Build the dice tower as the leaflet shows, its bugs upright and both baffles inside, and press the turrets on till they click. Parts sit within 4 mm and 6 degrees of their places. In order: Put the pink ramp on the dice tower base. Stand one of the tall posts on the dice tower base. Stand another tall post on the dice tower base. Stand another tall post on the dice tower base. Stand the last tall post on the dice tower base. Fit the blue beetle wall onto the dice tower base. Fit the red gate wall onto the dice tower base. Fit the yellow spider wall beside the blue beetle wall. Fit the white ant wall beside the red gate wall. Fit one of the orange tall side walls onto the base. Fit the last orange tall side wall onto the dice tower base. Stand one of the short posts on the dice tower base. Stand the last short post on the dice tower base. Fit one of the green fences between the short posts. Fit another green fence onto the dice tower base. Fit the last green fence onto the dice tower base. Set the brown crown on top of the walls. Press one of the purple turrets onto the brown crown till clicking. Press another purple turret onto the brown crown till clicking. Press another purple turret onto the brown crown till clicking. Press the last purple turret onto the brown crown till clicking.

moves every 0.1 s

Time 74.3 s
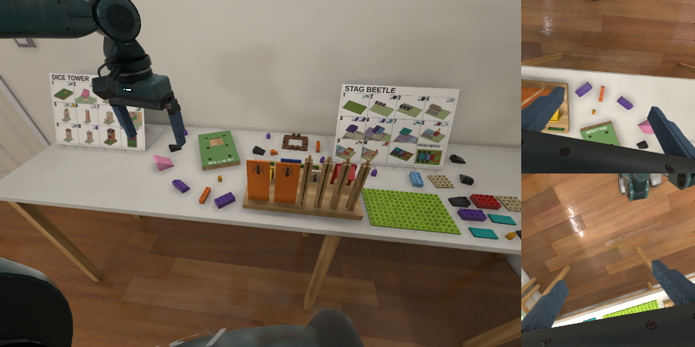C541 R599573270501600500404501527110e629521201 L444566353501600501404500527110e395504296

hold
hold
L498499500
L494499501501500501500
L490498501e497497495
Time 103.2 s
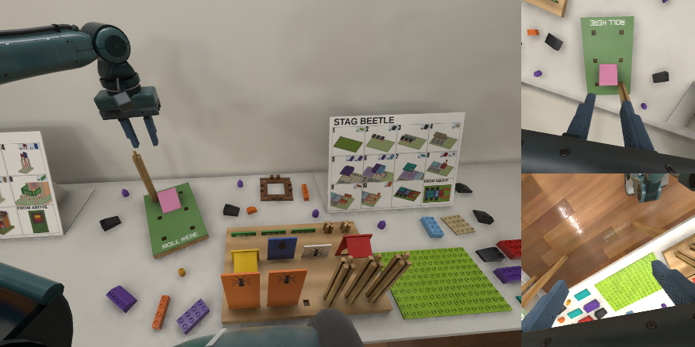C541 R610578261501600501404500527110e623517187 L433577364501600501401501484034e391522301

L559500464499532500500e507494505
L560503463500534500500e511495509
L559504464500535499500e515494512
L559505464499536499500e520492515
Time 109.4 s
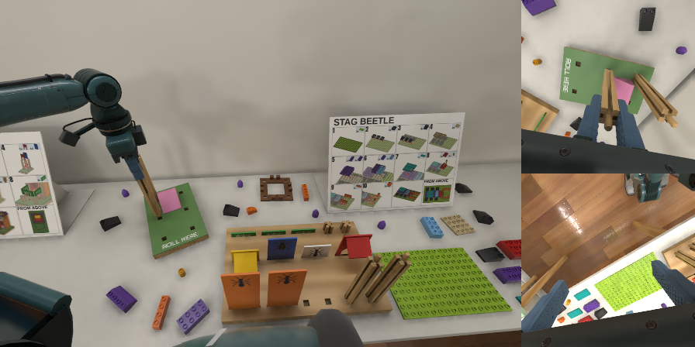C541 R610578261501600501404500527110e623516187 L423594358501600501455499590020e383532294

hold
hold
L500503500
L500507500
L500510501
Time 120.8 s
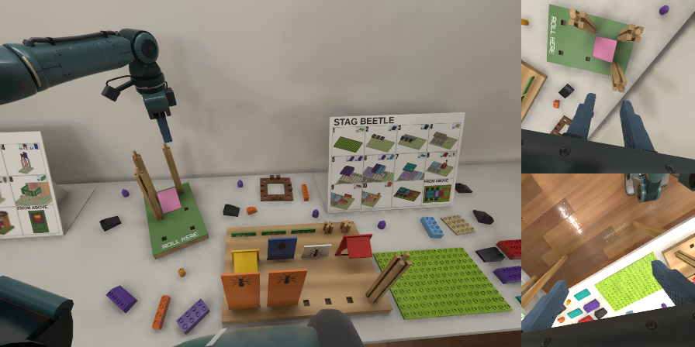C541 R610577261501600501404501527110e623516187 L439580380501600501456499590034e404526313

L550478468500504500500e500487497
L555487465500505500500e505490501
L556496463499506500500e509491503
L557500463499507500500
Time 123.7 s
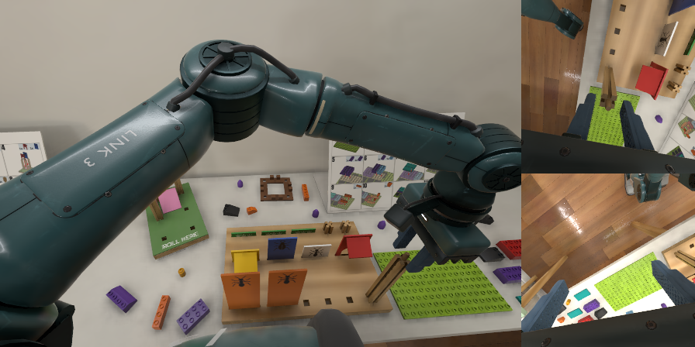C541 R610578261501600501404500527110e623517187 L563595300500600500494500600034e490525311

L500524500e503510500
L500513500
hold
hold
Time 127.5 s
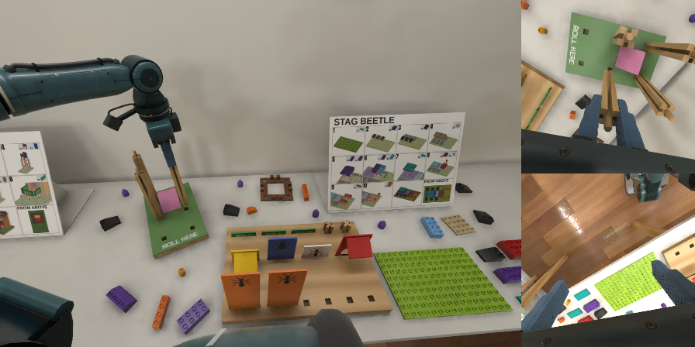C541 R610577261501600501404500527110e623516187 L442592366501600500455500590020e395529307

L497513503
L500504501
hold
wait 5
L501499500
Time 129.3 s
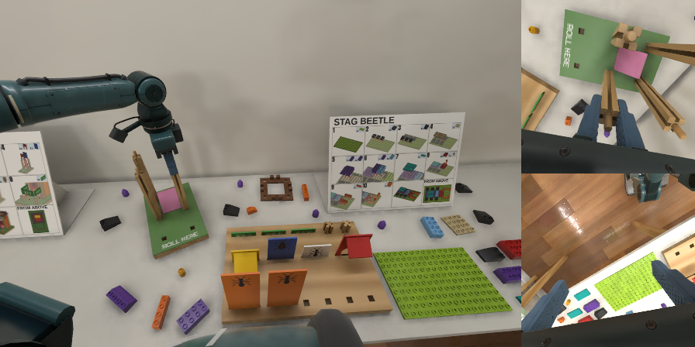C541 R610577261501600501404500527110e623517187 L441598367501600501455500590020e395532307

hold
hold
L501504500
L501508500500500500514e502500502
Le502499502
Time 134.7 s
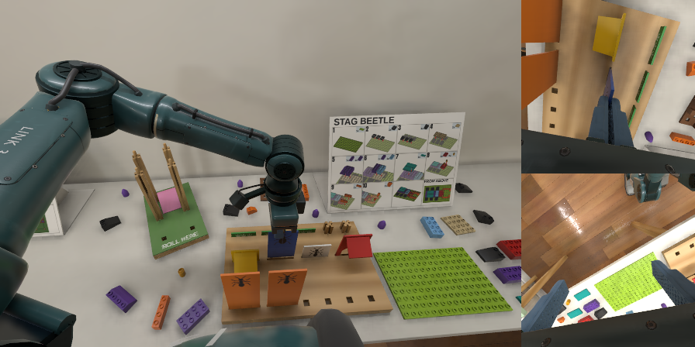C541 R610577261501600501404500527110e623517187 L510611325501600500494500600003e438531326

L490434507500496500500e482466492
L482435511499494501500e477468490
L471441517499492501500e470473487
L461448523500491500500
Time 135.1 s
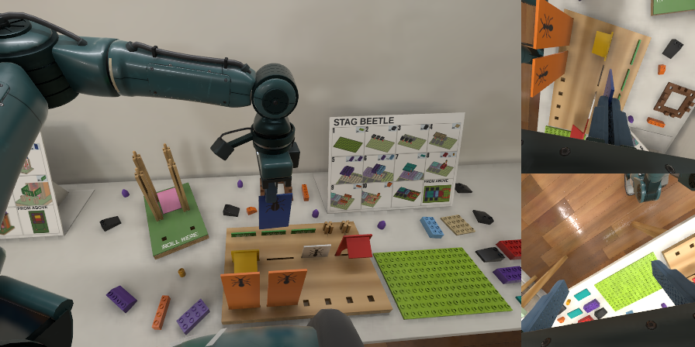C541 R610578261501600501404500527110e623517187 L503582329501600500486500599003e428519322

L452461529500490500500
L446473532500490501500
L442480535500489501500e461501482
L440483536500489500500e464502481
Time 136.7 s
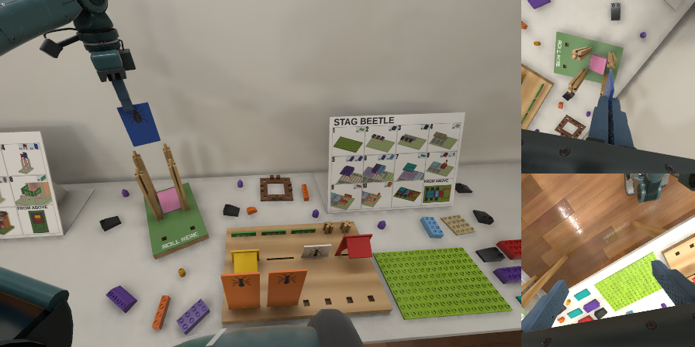C541 R610578261501600501404500527110e623516187 L421560378501600500455500589003e399521308

hold
hold
hold
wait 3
L501501499
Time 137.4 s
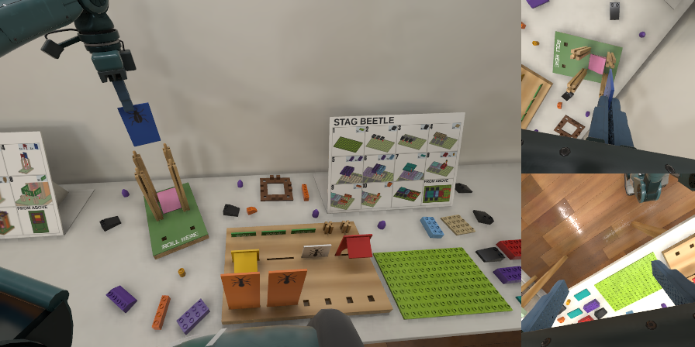C541 R610578261501600501404500527110e623517187 L421560379501600501455500590003e399521308

hold
L500500500
hold
hold
L500506500
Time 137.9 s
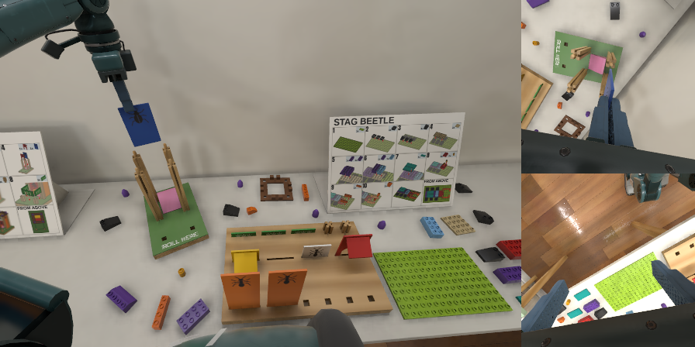C541 R610578261501600501404500527110e623517187 L421561378501600501455500590003e399521308

L500512500
L499516500
L499516500
L500515500
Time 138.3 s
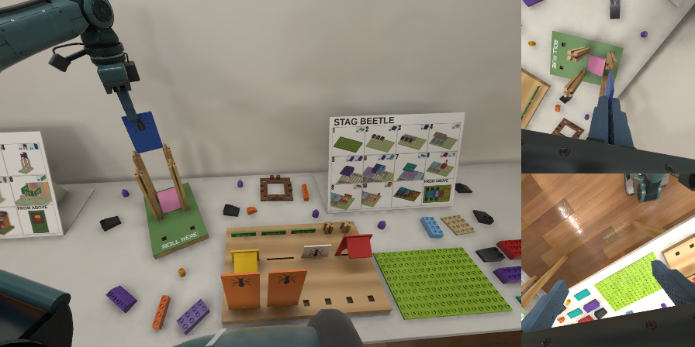C541 R610578261501600501404500527110e623517187 L421567379501600501456500590003e397523308

L500513500
L500507500
hold
L500500500
hold
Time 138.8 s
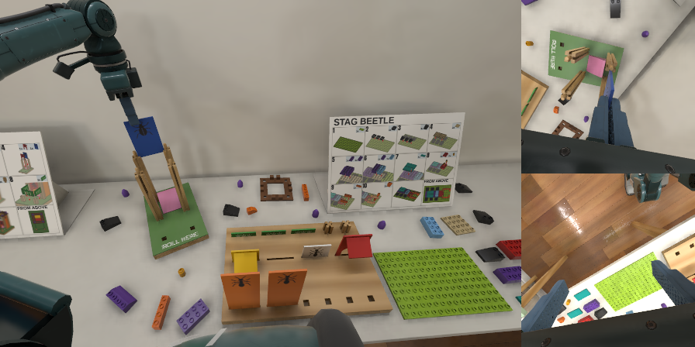C541 R610578261501600501404500527110e623517187 L421570379501600501455500589003e397525308

L501504500
L501520500e498504499
L500539500e496509498
L499550500
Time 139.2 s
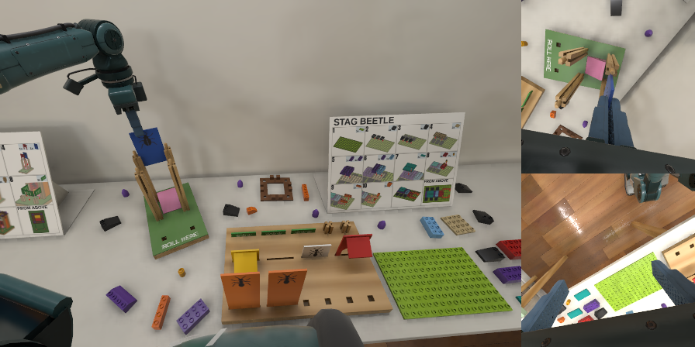C541 R610578261501600501404500527110e623517187 L421577379501600501455500590003e396526308

L499551500
L500549500
L500550500
L500549500
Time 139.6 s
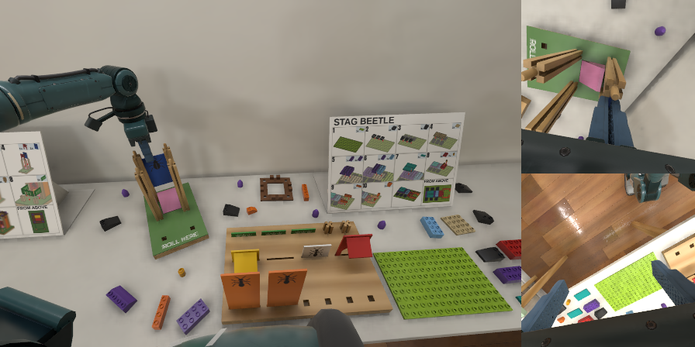C541 R610578261501600501404500527110e623517187 L421601379501600500455500589003e396534308

L500547500
L500532500e504510503
L500516500501500500513e502503502
L500505500
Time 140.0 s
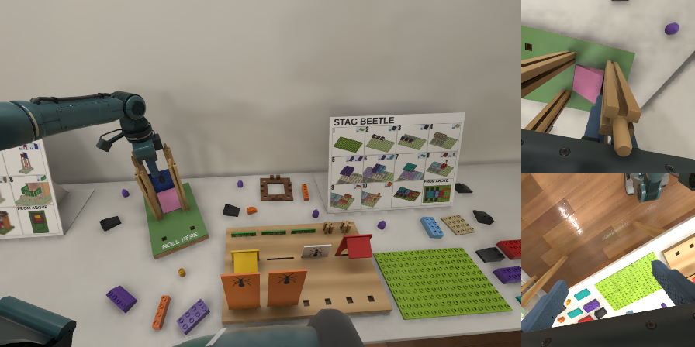C541 R610578261501600501404500527110e623517187 L421613379501600501455500589009e397539309

hold
hold
hold
hold
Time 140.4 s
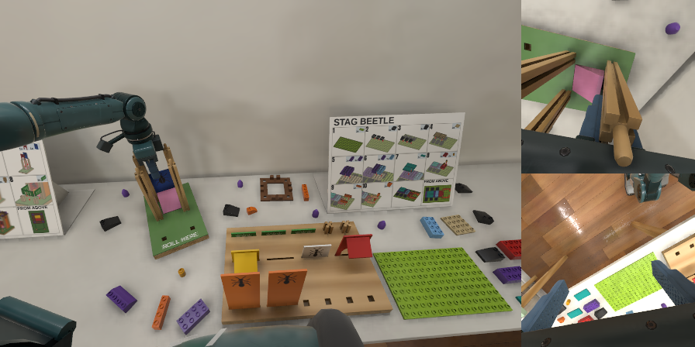C541 R610578261501600501404500527110e623517187 L421613379501600501455499589016e397539310

L500490500
L500478500
L500459500
L502446499
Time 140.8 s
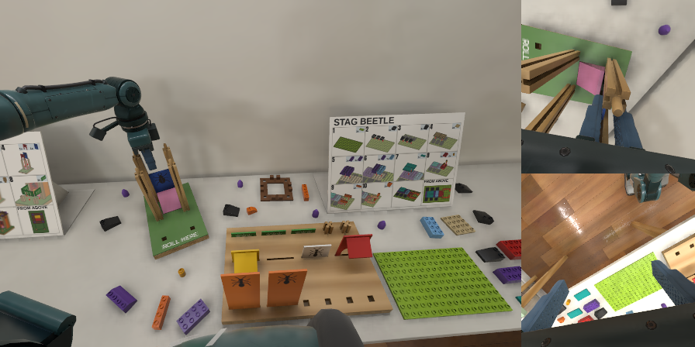C541 R610578261501600501404500527110e623517187 L421605379501600501455499589016e396536308

L513441495e498478496
L527446489e501478498
L543462483499502500500e505482501
L555479479499504500500
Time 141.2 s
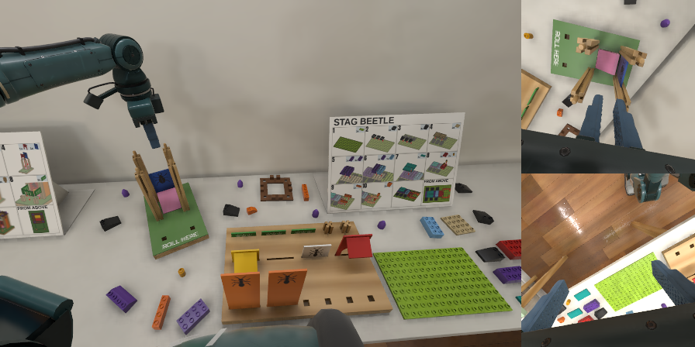C541 R610578261501600501404500527110e623516187 L434582373501600501457499590016e396528307

L560494476500505500500
L562501475500506500500
L562507475500507500500e520496514
L563510476500507500500e525495516
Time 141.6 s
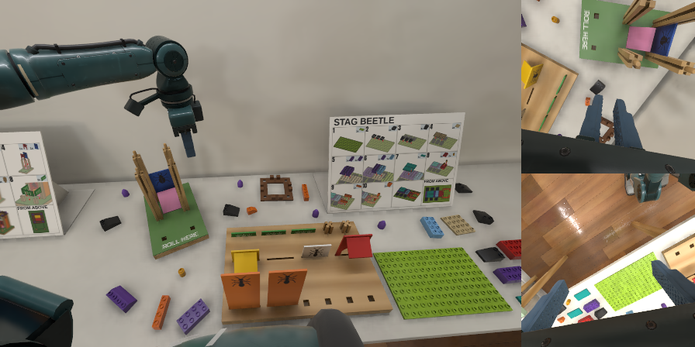C541 R610578261501600501404501527110e623517187 L460583363500600502465499594016e402526312

L562511476500507500500e529496517
L563511475500508500500e534497518
L563511475500508499500
L562511476500508499500
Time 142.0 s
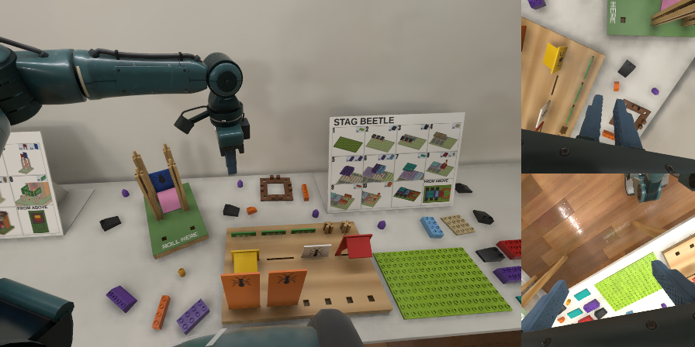C541 R610578261501600501404501527110e623517187 L486587353501600502475498597016e416525319

L561511477500508500500
L562511477501508500500e550500513
L562511477501507499500e552501510
L563511476500506499500e555504507
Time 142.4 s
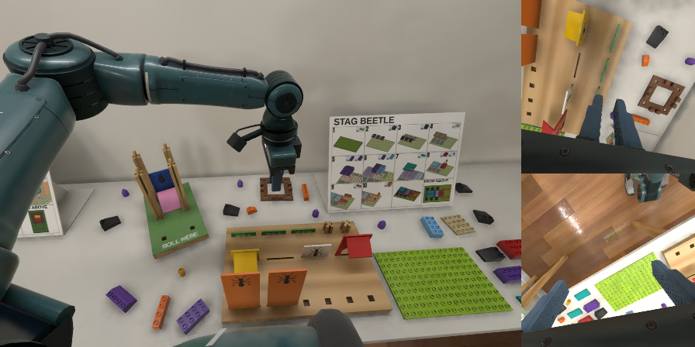C541 R610577261501600501404501527110e623517187 L511592343501600502486498599016e436525325

L562512477500506500500e557507503
L562513477501506500500e560509499
L561516478e558511494
L560518478500502499500e558515490
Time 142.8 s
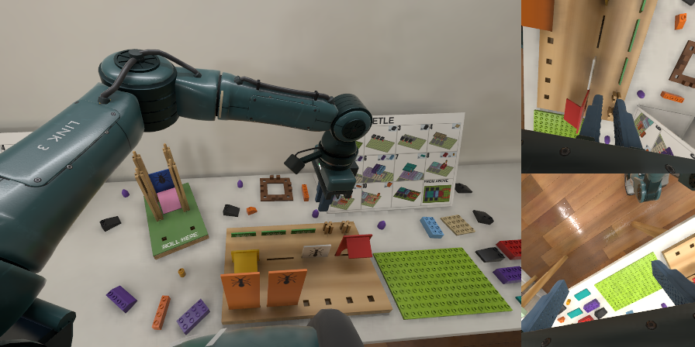C541 R610578261501600501404501527110e623516187 L537598333500600503492497600016e461529325

L556525479e555520486
L549529482e549521483
L532528489
L516523495
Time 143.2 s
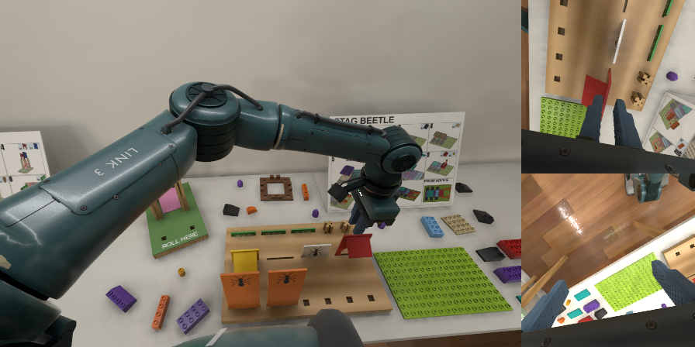C541 R610577261501600501404500527110e623517187 L555609327500600502493498600016e481537318

L505513500
hold
L500500501
hold
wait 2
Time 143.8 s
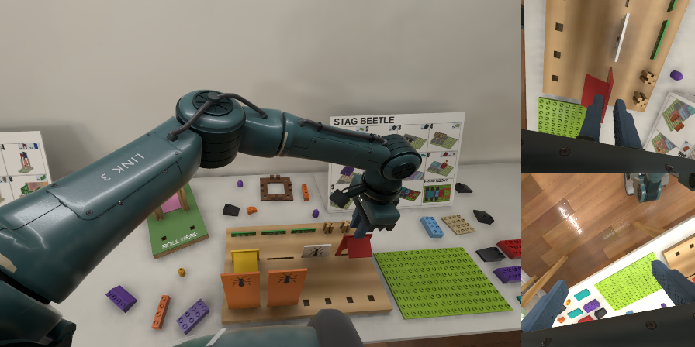C541 R610577261501600501404500527110e623517187 L555611327501600502493498600016e482539318

hold
L499500501
hold
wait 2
L500507500
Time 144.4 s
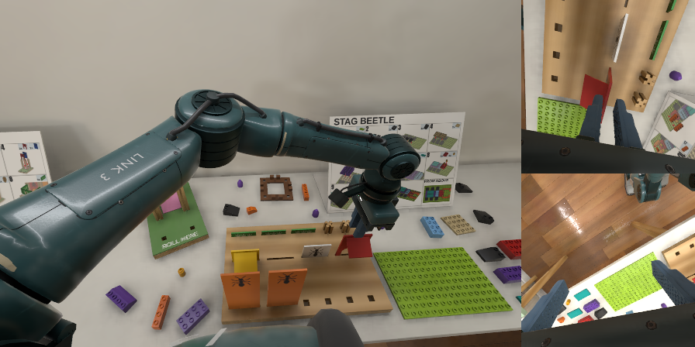C541 R610577261501600501404500527110e623517187 L555611327501600502493498600016e482539318

L500513500
L500514499
L501509499
hold
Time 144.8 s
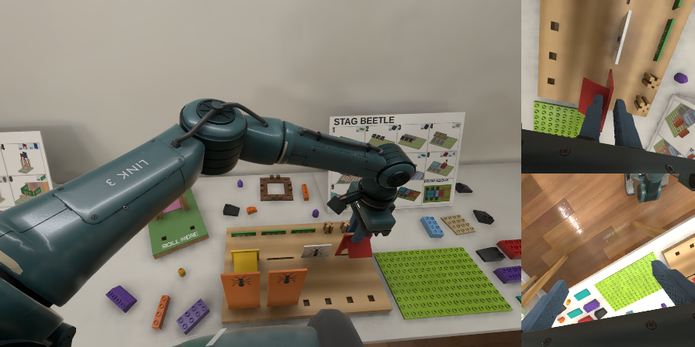C541 R610577261501600501404500527110e623517187 L555616327501600502493498600016e483542317

L500501500
hold
L500500500500500500484
L500500500
hold
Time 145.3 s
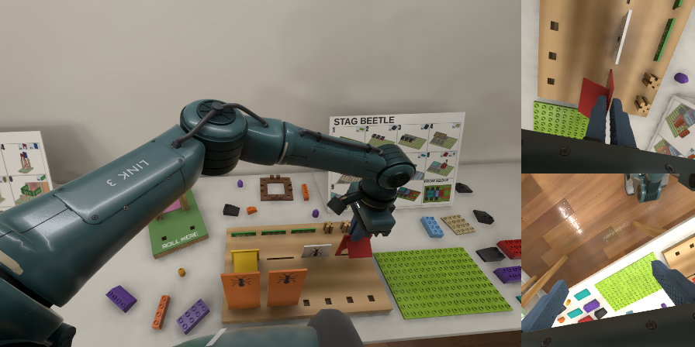C541 R610577261501600501404500527110e623517187 L555616327501600502493498600007e483542317

hold
hold
hold
L500490500
L500477500500498500500
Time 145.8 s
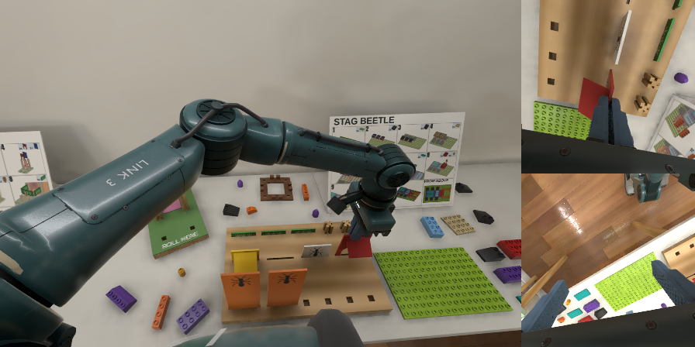C541 R610577261501600501404500527110e623517187 L555615327501600502493498600003e482542317

L499458501500491500500e497475502
L498444501500482500500e496466501
L496434501500473500500e492462500
L492434501499467500500e491463499
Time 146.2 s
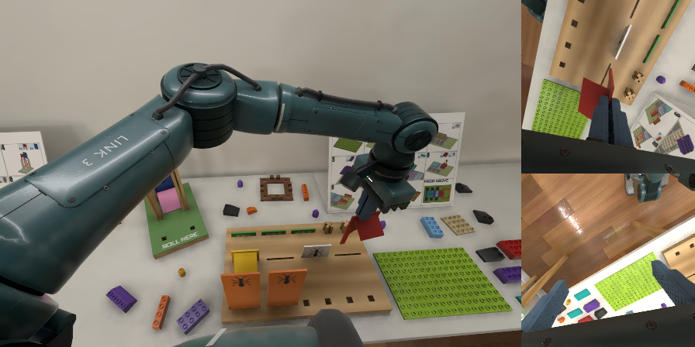C541 R610578261501600501404500527110e623517187 L555597327501600502476498597003e480529318

L488438503499464500500e488464498
L484442505499463500500e486467498
L478447507500463500500e481470499
L472455508500464500500e476473500
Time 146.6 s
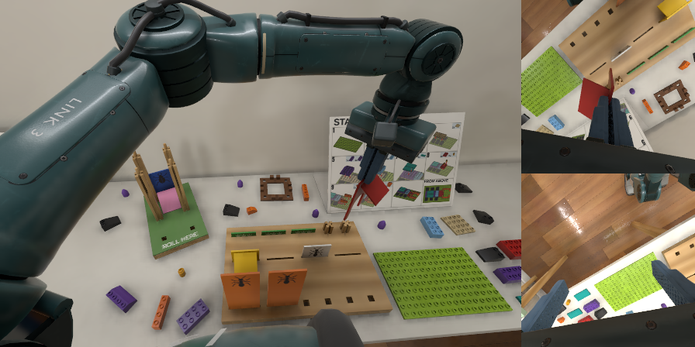C541 R610578261501600501404500527110e623517187 L549572328500600501431499572003e473515317

L466464510499464500500e469477502
L460472512499463500500e464481503
L456483513499463500500e460486504
L454493513499464500500e458491503
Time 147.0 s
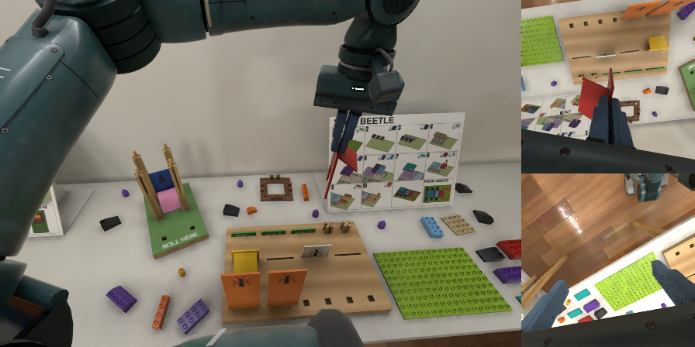C541 R610578261501600501404500527110e623517187 L532557333500600500402500522003e459507318

L453499514500464500500
L453502514500463500500
L454503514500463500500
L454503514499463500500
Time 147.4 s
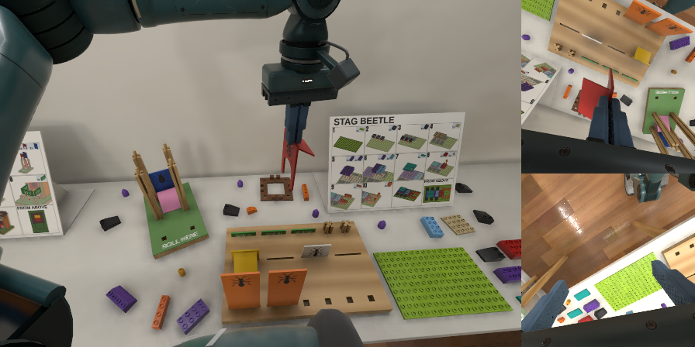C541 R610577261501600501404500527110e623517187 L512557339500600500405500469003e440505319

L454501514500464500500e462496493
L454500514500464500500e463496490
L453499514500464500500e464498489
L451499514499463500500e464501488
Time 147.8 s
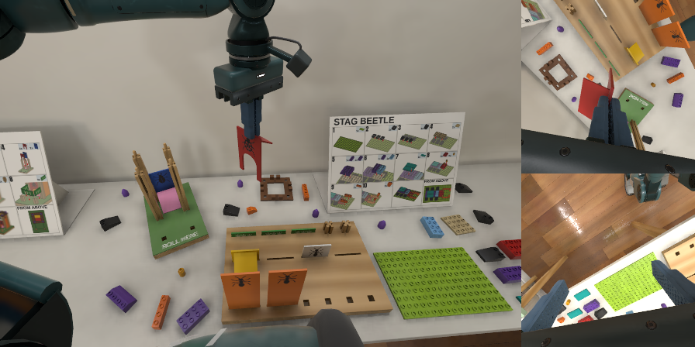C541 R610577261501600501404500527110e623517187 L493557345501600500433500426003e424505315

L450497515500463500500
L449497515500464501500
L448495516500464501500
L445494518500464500500
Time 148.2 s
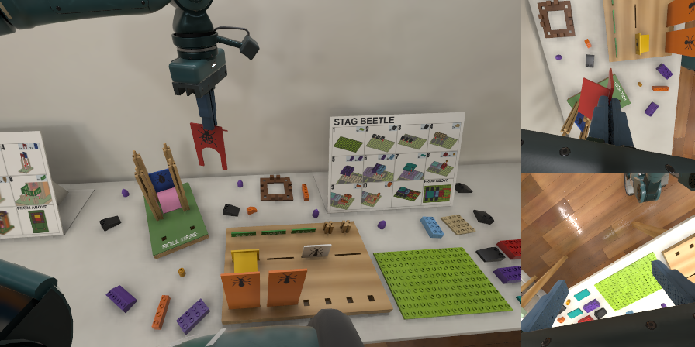C541 R610577261501600501404500527110e623517187 L475556350501600499473500404003e410506309

L441494518500464500500e470504482
L439495518500465501500
L438499519501467501500
L441505519501471501500
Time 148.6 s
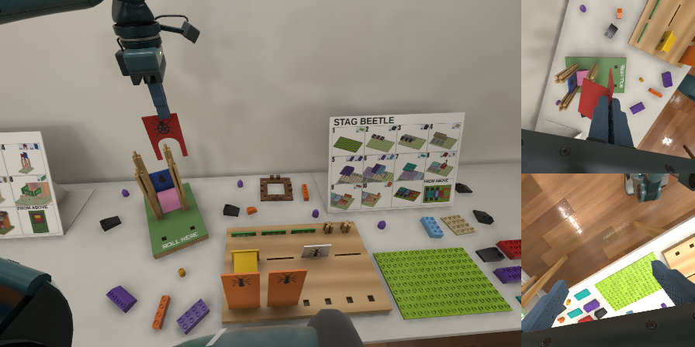C541 R610578261501600501404500527110e623517187 L447554359502600500530500405003e398509302

L457511513500482501500
L476514507
L491510503
L498504501
